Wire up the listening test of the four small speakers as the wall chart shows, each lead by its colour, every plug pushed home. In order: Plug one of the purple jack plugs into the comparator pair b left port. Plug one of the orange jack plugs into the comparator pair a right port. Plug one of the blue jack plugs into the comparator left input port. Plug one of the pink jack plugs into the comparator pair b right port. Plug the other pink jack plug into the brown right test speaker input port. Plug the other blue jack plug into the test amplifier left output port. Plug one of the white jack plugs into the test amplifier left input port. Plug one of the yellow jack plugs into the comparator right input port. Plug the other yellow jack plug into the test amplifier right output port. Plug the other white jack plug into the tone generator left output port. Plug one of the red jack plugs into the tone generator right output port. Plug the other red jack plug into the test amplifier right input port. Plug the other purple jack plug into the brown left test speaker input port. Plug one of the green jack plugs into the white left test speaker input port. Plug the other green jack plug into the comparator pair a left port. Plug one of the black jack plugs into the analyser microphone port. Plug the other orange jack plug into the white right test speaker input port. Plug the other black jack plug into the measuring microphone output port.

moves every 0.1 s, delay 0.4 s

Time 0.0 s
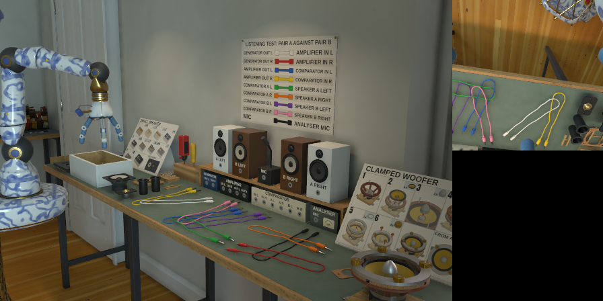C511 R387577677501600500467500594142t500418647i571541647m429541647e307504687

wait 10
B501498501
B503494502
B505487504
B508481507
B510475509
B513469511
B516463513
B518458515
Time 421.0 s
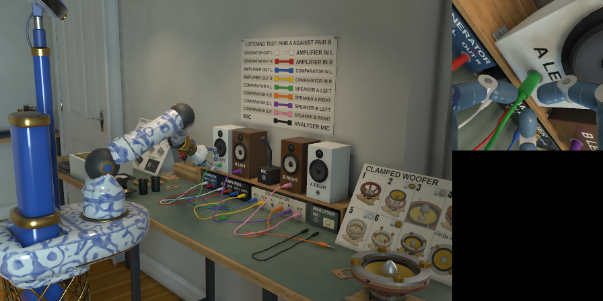C511 R488623779564555554576459450022t500481633i516509632m484510633e461554673

R493482494
R491479493
R490480492
R492484493
R495489495
R497495498
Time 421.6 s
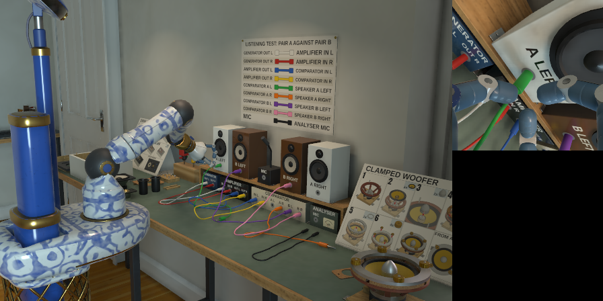C511 R486618778564554554576459450022t500481633i516509632m484510633e460550671

hold
R500500500
hold
B500501500
B500507500
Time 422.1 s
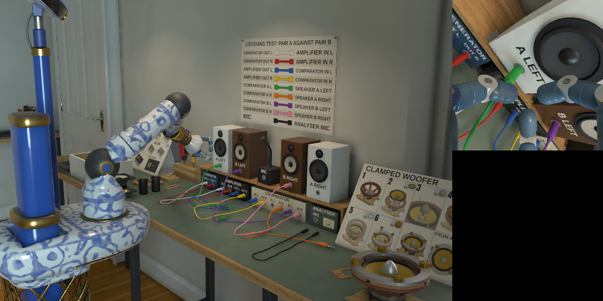C511 R483611775564555554576459450022t500481633i516509632m484510633e458543668

B500517500
B500524500
B500523500
B500514499
hold
hold
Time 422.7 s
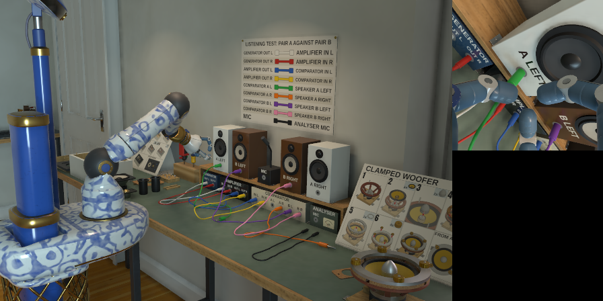C511 R481610777564555554576459450022t500481633i516509632m484510633e455543671

hold
hold
hold
hold
hold
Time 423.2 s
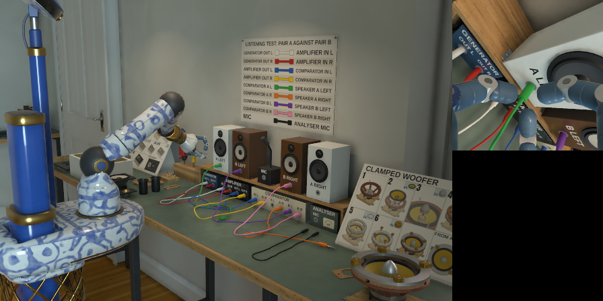C511 R477611782565555553576459450022t500481633i516509632m484510633e451543676

R500499500500501500500t500498500i503501501m498501500
R500499499500503500500
R501499496500505501500t500498500
R502499493500508501500i501501500
R503500490500511501500
R503502488500513501500
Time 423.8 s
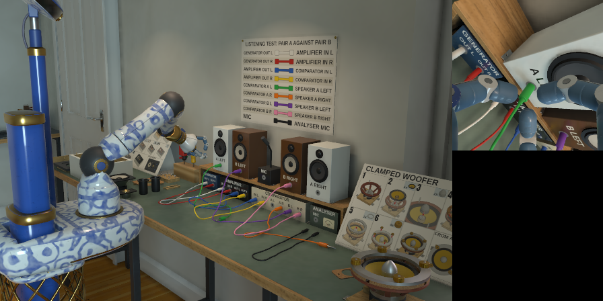C511 R477611782565555553576459450022t500481633i516509632m483510633e451543676

R504503485501515502500
R506503482501517502500
R507504480501518502500
R507504480501519503500
R507505479501519503500e500507506
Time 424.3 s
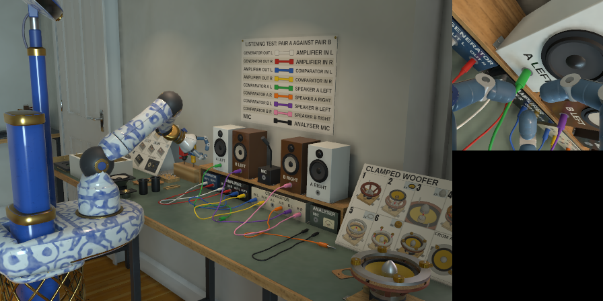C511 R478611778572556542567460438026t500479633i519511633m482511633e449543678

R507505479500518503500e501507505
R507504479500518502500e500506505
R507504479501519502500
R507505479501519502500
R508504479501518503500
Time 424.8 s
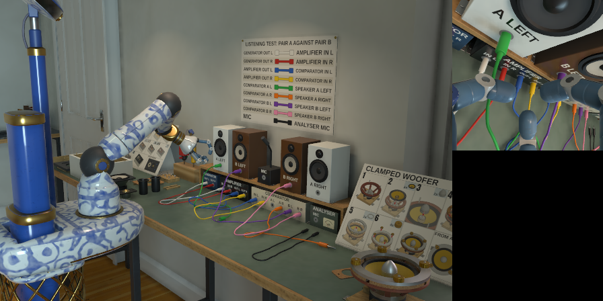C511 R482613766579559518545465418026t500479633i519511633m482511633e448545681

R507504479501518503500
R507505479501518502500
R508505479501518502500
R508504479501519503500
R508504478501519503500
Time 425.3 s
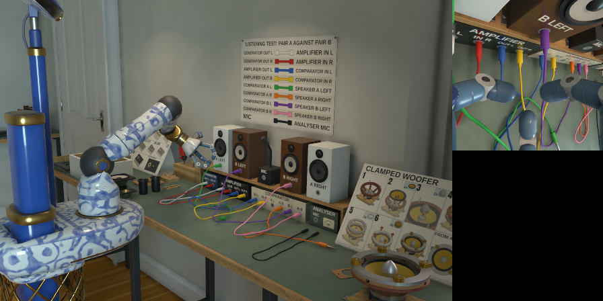C511 R486616754577563493517468407026t500479633i519511633m482511633e449548683

R508505479501518502500
R509505479501518502500
R508504479501518503500
R508504478501518503500
R508505478501518502500e503503498
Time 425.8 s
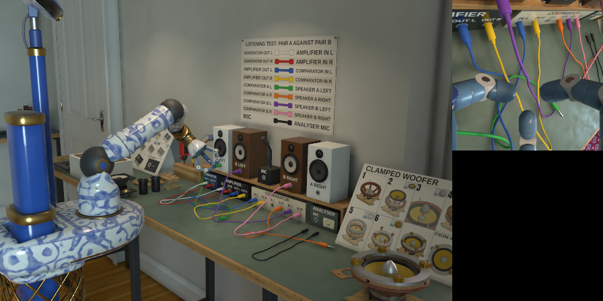C511 R489619742567567469485471405026t500479633i519511633m482511633e450551684

R509505478501518502500e501500499
R508504478501518503500e501500499
R508504478501518503500
R509504478501518503500
R509505478501518503500e507506495
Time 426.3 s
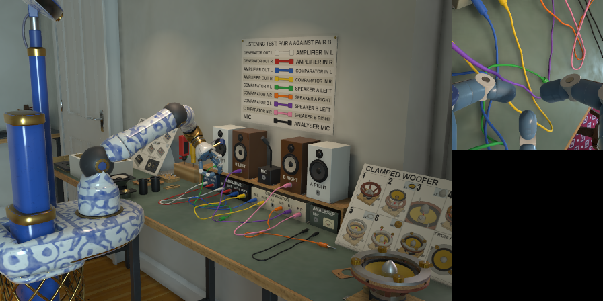C511 R493622729550571450456472415026t500479633i519511633m482511633e453554682

R508505478501518502500e505504496
R508505479501518502500e505505495
R509505479502518503500e509509493
R508507481502518502500
R506509484502518502500
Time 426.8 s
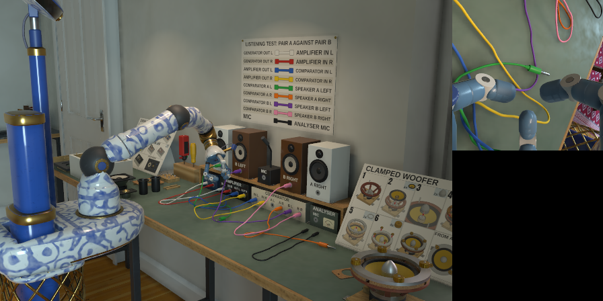C511 R497624717527574439431470434026t500479633i519511633m482511633e456556680

R504512488502518501500
R504514491501518501500
R503517493501517500500
R502518495502516500500
R501517496502514500500
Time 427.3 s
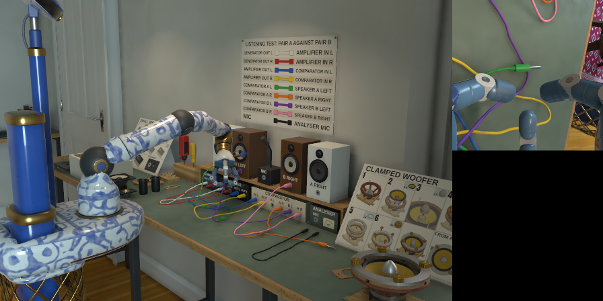C511 R501628706502577436414469460026t500479633i519511633m482511633e460561677

R500517497502512500500
R499515497501509499500
R499511497501507499500
R499507497501504500500
R499505498
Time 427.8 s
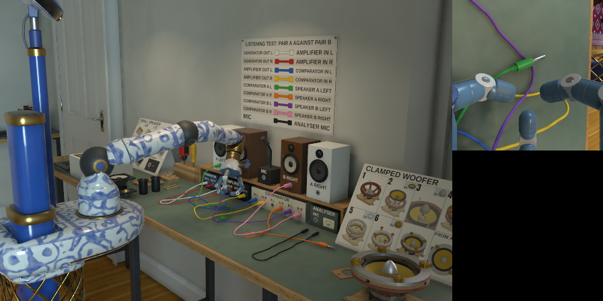C511 R502637703482579441406469487026t500479633i519511633m482511633e464571677

R499502499
hold
hold
R500500500
R500500499t500501500
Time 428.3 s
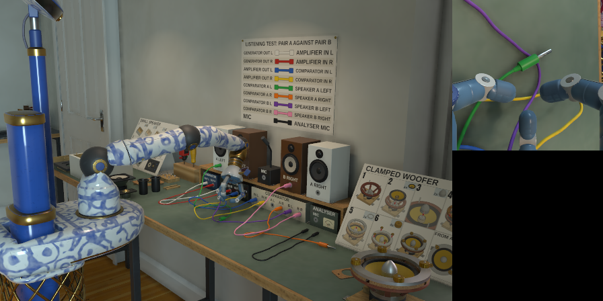C511 R501643701476580445405470497026t500479633i519511633m482511633e465574675

R499501497t500503499i497498498m503498498
R498503493500498500500t500502500i498499500m501499500
R497506488500496500500t500503499i496498498m504498498
R496508484500494500500t500499500i500500501m500500501
R495509481500493500500t500499500
R494511481500494500500
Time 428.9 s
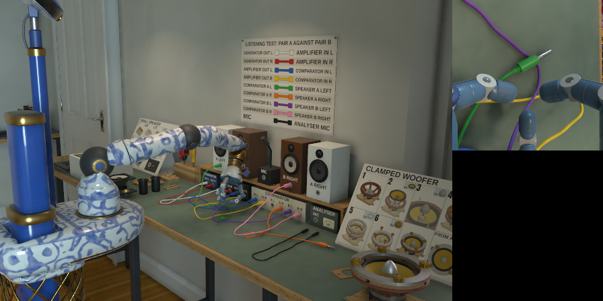C511 R500644700477580445405470497024t500480632i518510632m483510632e466573674

R495511484500495500500
R497510489500497500500
R498507494
R499504497
R499502499
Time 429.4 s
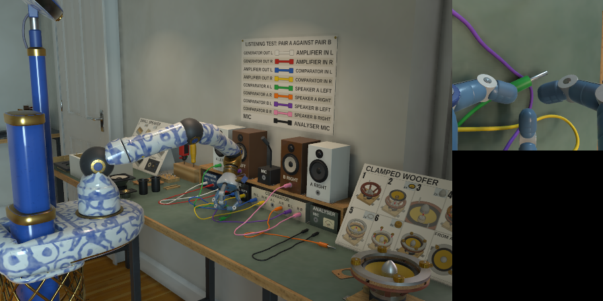C511 R498649691483580442406470486023t500480632i517510633m484510633e468566665

hold
hold
hold
R501502500500499500500
R501505500
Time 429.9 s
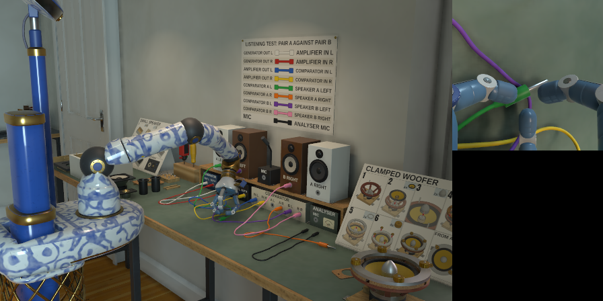C511 R497652689484580442406470485023t500480632i517510633m483510633e469566663

R500507500501499500500
R500508501
R500507500500501500500
R500506500500505500500
R500503500500510500500
R500500500500514500500
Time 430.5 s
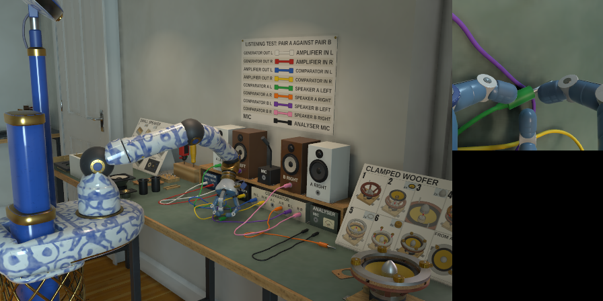C511 R498654689485580442406470483023t500480632i517510633m483510633e469567663

R500500501500516500500
R499500500500516500500
R499501500500512500500
R500502500500509500500
R500503500
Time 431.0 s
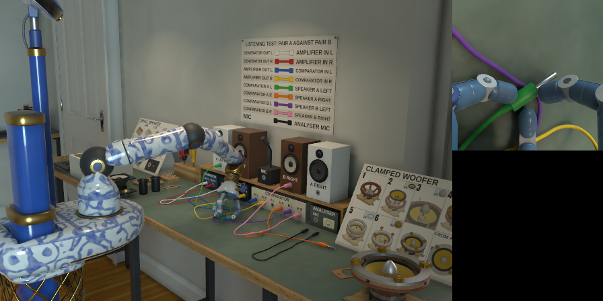C511 R497656689476580445405470499023t500480632i517510633m483510633e470570663

R500503500
hold
hold
hold
R500501500
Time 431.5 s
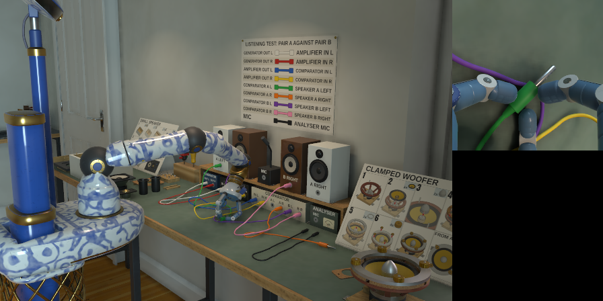C511 R497657689466580450406470515023t500480632i517510633m483510633e471574663

R500502500
Rm499500500
hold
Rt500500501
hold
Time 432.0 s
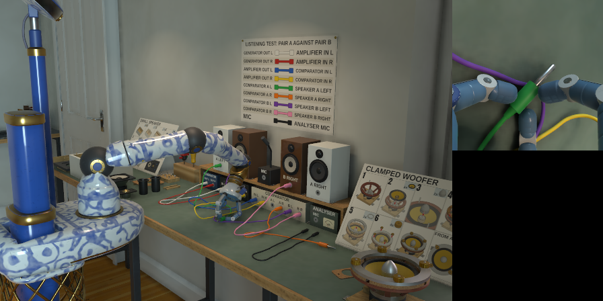C511 R497658689467580450406470515023t500480632i517510633m483510633e471574663

R499502500500500501500
R499502500500501501500
R499501500
hold
Rt500503500m502499500
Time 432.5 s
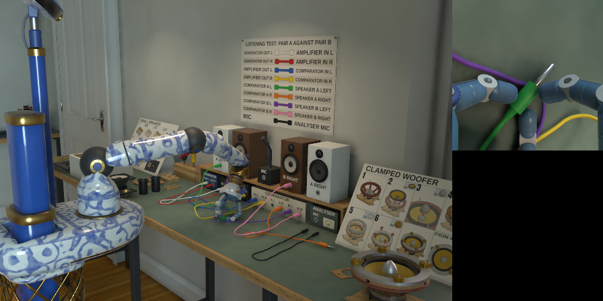C511 R497658689467580450406470515023t500481633i517510633m483510633e471574663

Rt500505500m504498500
Rt500505500
Rt500505500m504497500
Rt500501499i498499499m502499499
Rt500503497i494497497m505497496
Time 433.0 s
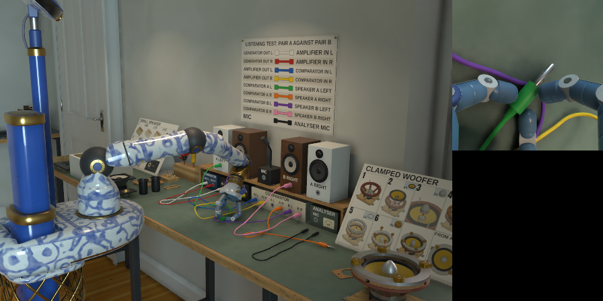C511 R497658689466580450406470516022t500482633i517510633m484510633e471574663

Rt500503497i494496497m505496496
hold
hold
hold
R502500502t500505497i495497498m506495496
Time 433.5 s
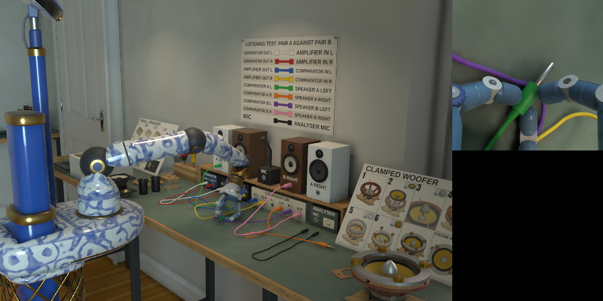C511 R497658689466580450406470516017t500485632i516509632m487509632e471574663

R503499505m507495496
R504498509t500504497i497498499m505496497
R506496511500499500500t500505498i498499500m505495497
R508494512500497500500t500504498m504496498
R508494512500494500500
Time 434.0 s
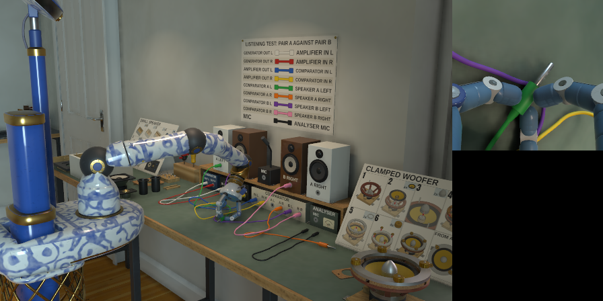C511 R497658690466580450406470516013t500485632i512507630m488508632e471575663

R508494511499491500500t500505497m504495497
R508492508499489500500
R507492503499486500500
R506492499499484499500
R505493497499483499500
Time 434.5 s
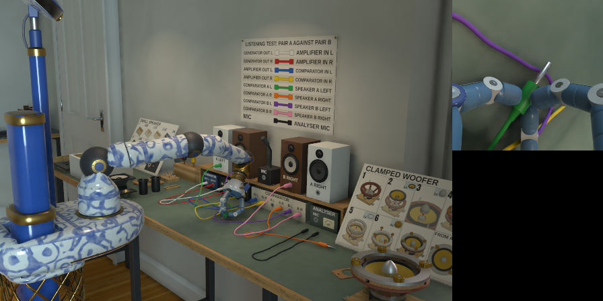C511 R501655696468580448405469510011t500485633i510506630m489509633e469580670

R505492496499482500500
R505492494499481500500
R504492494499481500500
R504492494499482500500
R504492495499482500500
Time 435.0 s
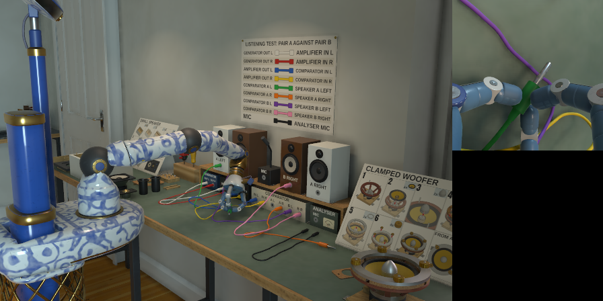C511 R505651696485578440406469484011t500485633i510506630m488509633e466576674

R505492495499482500500
R505492494500482500500
R504493495500481500500
R504494495499481500500
R505495497499482499500
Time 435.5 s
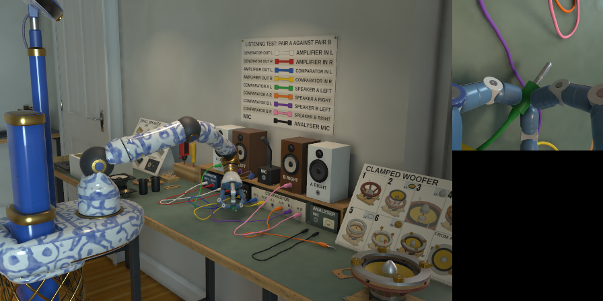C511 R508647693507577437418469453011t500485633i510506629m488509633e466565670

R506497499499482499500e499487489
R507499501500482500500
R507500502500482500500
R507501503500482499500
R507502504500481498500
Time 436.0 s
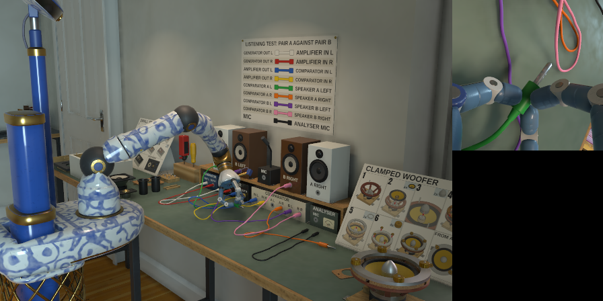C511 R512644691529576442439468428011t500485633i510506629m488509633e464555664

R508503505500481499500t500506497i498499500m506495496
R508503505500482499500t500505497i499499500m505495496
R508503504500482499500t500506497i498499500m506495496
R508503504500481499500t500505497i499499499m505495496
R507504505500481499500i498499499m506494496
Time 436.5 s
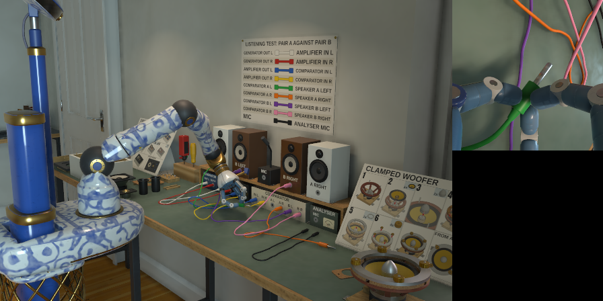C511 R516644693549575455467468411011t500485633i510506629m488509633e464549660

R508503505500482499500t500506496i497498498m507494495
R508503505501482499500e501497487
R508504505501481499500e502497485
R509503504500481499500i499499500e502497486
R509503504500482499500m507493494
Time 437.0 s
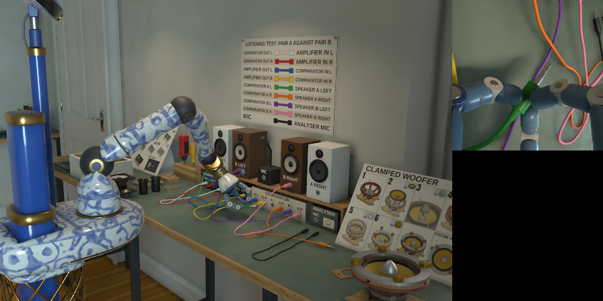C511 R521646697562574474499467405011t500486633i510506629m489509633e463546656

R508504504500482499500
R509503504500481499500
R509503505501481499500
R509503504501481499500
R509503504500481498500
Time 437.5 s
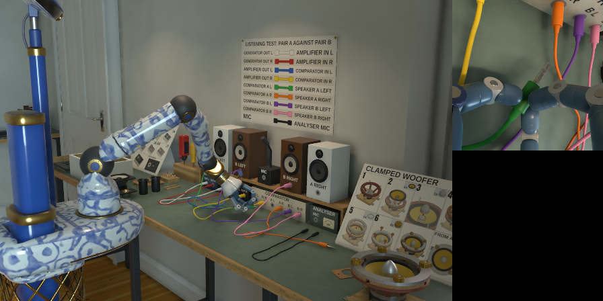C511 R526648700569572496530467411010t500486633i509505629m489509633e464544649

R510503505500482498500
R511503506501483499500
R512503507501485500500
R513503507500487499500
R513503507500490499500t500507495m506492494
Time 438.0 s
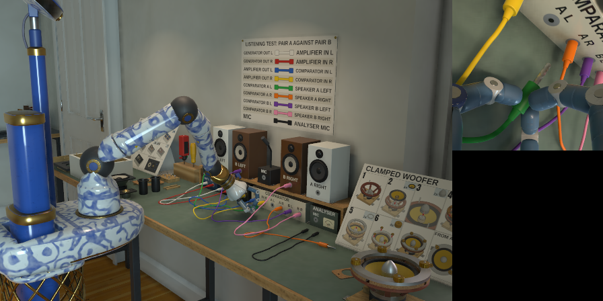C511 R531650703568571520558465427010t500486633i508505629m489509633e465545642

R511503506501493500500
R509502506501495500500t500506496i501501502m505493496
R507502505t500505496i502501502m504493496
R505501504
R502500502
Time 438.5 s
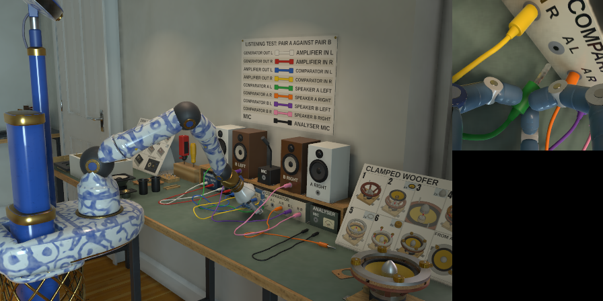C511 R537652708562570536574464443010t500486633i508505629m489509633e468549638

hold
hold
hold
R501500500499499500500
R502499501498499502500
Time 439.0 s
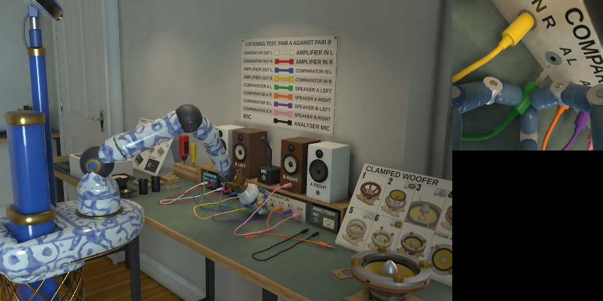C511 R540653710561570538576465445011t500485633i510506630m488508633e469551639

R501500501497499504500
R502499501496499505500
R504496503497498504500
R504496504498499503500t500506496i499499499m506494495
R504497502i500499500m505495496
R504498503
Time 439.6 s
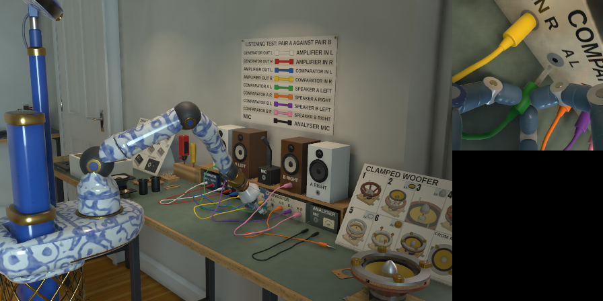C511 R540654710557573537578466447011t500485633i510506630m488508633e468549643

R504500502
R504500503t500505497
R503500502
R502500502
hold
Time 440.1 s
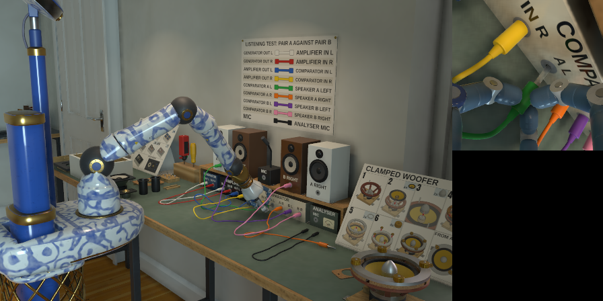C511 R542652712554576536580468449011t500485633i510505630m488508633e464546653

hold
hold
R499502500502496497500t500507496i496499498m507493494
R499502500504493494500t500508495i496499497e522520446
R502498500506492493500i496498497m509493493
R503497503506493493500t500509494i496498498m510492492
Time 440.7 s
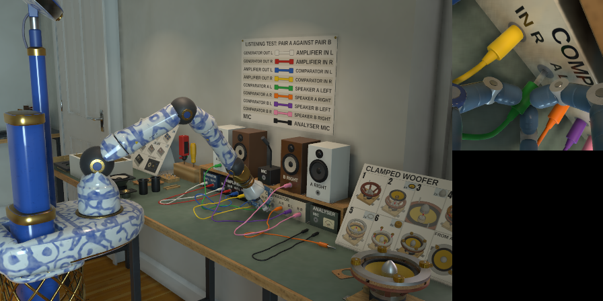C511 R543652713554576536580467449011t500485633i510505630m488508633e463547656

R504498504t500510494m511491491
R505499504t500510493m512491490
R505499504501499499500
R504500504
hold
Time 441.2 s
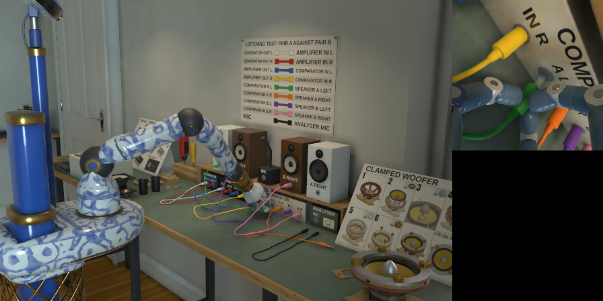C511 R544652713557569545581463454009t500486633i507504628m488509633e471555636

hold
hold
hold
R501500501
R500500500t500508495i499499501m509492493
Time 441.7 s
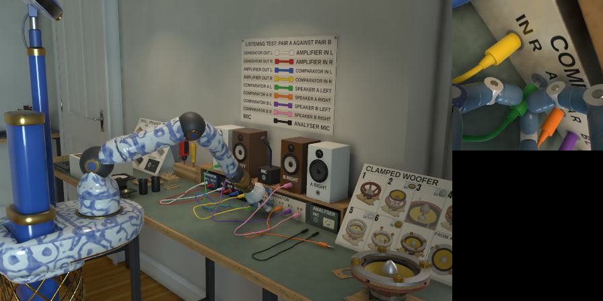C511 R545652715557567547581463455009t500486633i507504628m488509633e472557635

Rt500503498i499500500m503497498
Rt500499500i501500500m499500500
Rt500498500i501501500m499501500
Rt500498500i503501500m498501500
Rt500497500i503502500m498501500
Rt500496500i504502500m496502500
Rt500495500i503502500
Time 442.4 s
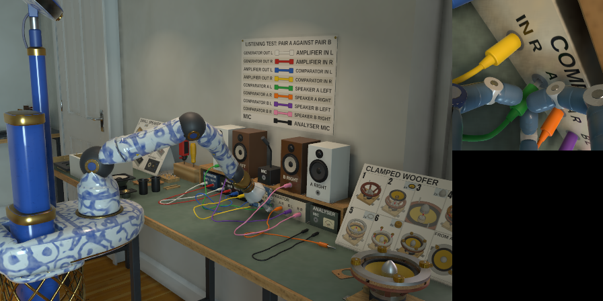C511 R545652715557567547581463455009t500486633i506504628m487509633e472557635

Rt500497500i503502501m498501500
Rt500500499i504502503m499500500
Ri504502503m500499499
R498501499501500499500i504502503
R496501497503500497500
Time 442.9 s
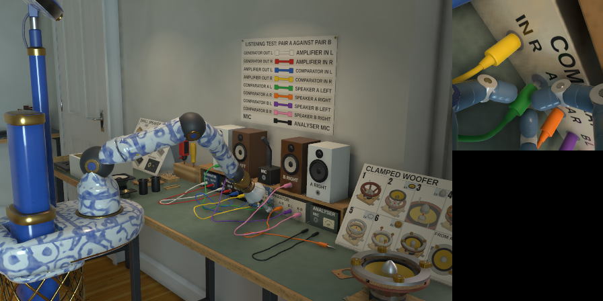C511 R545652715557567547581463455019t500480633i511507628m483511633e472557635

R494500495505500494500i502501502
R493500495506500493500
R494500496506500494500
R496500497505499495500
hold
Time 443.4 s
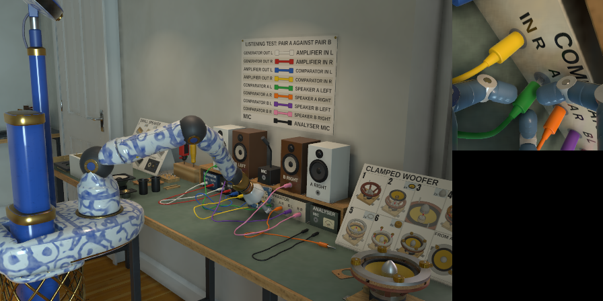C511 R544652714559564549580461454022t500480632i516509631m483510632e473560631

R499500500501500499500
hold
hold
R501500499
R502500499500500499500t500503500i498498500m502498500
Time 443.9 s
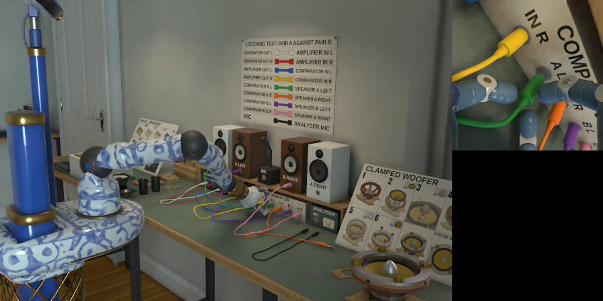C511 R542652712564555554577458451023t500480632i516510633m483510632e474570618

Rt500505500i496497500m504497500
hold
Rt500504500i495498500m504498500
Rt500504500i495498500m504498500
Rt500504500i495498500m504498500
